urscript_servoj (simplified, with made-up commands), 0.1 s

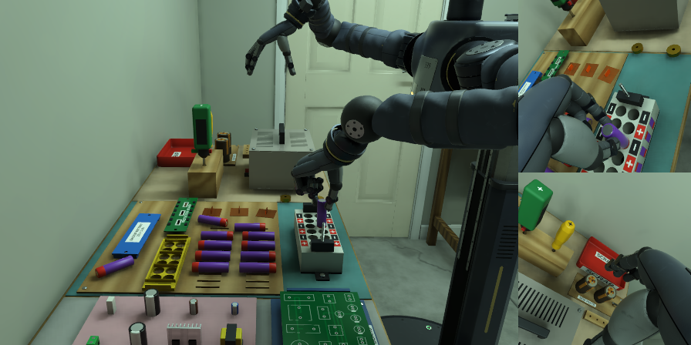R joints 100 47 -71 121 -106 98 -110, 485 -156 287, 0 0 -100, 100 0 0, 96, tips 15 -12 123, 21 106 124, 4 106 125, -13 107 122, -28 104 102. L joints 66 95 -77 131 99 -44 -9, 368 280 93, -10 -13 -99, -74 67 -1, 6, tips 15 -32 124, 15 -61 126, 7 -44 67, -10 -42 60, -21 -40 54. Torso joints 688. Base. Camera 443 1026 430, 6 -93 -35, -100 -6 1
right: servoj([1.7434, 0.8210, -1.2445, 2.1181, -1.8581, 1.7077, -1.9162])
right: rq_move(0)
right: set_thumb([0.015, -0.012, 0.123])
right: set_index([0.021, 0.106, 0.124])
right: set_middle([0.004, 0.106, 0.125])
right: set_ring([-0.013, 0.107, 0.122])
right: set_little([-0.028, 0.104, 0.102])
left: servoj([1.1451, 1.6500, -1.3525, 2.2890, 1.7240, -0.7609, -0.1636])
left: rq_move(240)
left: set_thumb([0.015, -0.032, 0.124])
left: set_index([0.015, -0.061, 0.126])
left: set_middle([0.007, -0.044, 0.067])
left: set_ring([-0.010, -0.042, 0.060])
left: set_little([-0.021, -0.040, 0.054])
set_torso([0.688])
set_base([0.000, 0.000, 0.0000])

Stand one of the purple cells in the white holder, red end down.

right: servoj([1.7434, 0.8202, -1.2448, 2.1174, -1.8584, 1.7076, -1.9164])
left: servoj([1.1150, 1.6540, -1.3830, 2.2747, 1.7300, -0.7002, -0.2107])
left: rq_move(255)
left: set_thumb([0.016, -0.037, 0.123])
left: set_index([0.017, -0.056, 0.124])
left: set_little([-0.022, -0.041, 0.054])
set_base([0.000, 0.000, 0.0002])
